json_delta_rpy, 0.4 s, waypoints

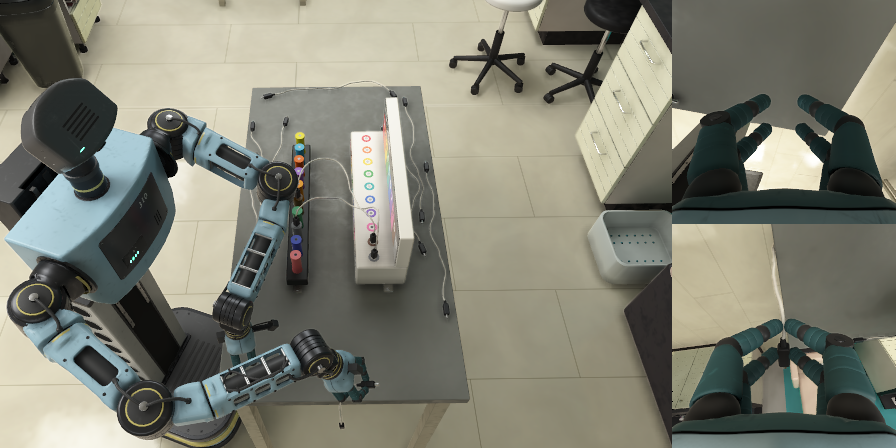R 641 -84 132, 39 17 -90, -24 97 8, 0, tips 19 -8 129, 19 8 130, -19 12 131, -19 -13 131. L 351 -77 64, -3 -3 -100, 55 -84 0, 27, tips 18 22 132, 19 -22 131, -19 -22 131, -19 22 131. Base. Camera 728 -473 1306, -19 55 -82, 94 33 0

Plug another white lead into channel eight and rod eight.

{"right": {"position": {"x": -0.1, "y": 0.0, "z": 0.2}, "thumb": {"thumb_x": 0.0, "thumb_y": 17.2, "thumb_z": -9.1}, "index": {"index_x": 0.0, "index_y": -26.8, "index_z": -17.5}, "middle": {"middle_x": 0.0, "middle_y": -31.0, "middle_z": -19.0}, "ring": {"ring_x": 0.0, "ring_y": 32.1, "ring_z": -19.0}}, "left": {"position": {"x": -0.1, "y": 0.0, "z": 0.0}, "index": {"index_x": 0.0, "index_y": 0.1, "index_z": -0.1}, "middle": {"middle_x": 0.0, "middle_y": 0.2, "middle_z": -0.1}, "ring": {"ring_x": 0.0, "ring_y": 0.1, "ring_z": -0.1}}}
